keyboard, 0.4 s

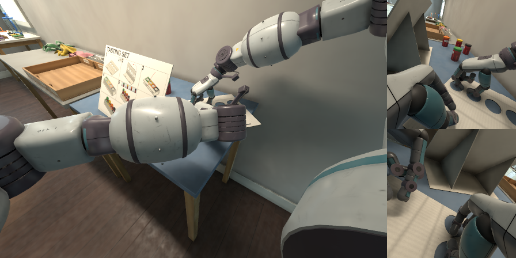R 39 410 614, -1 100 1, -98 0 -20, 1, tips 24 42 134, 29 70 136, 9 56 78. L 77 361 477, 37 70 61, 86 0 -51, 0, tips 21 -46 153, 25 -70 155, 8 -54 93. Base. Head -40 42. Camera 409, 0 67 74, 100 0 0

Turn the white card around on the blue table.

R> a10 s7 q15 x1 L> d2 w2 q2
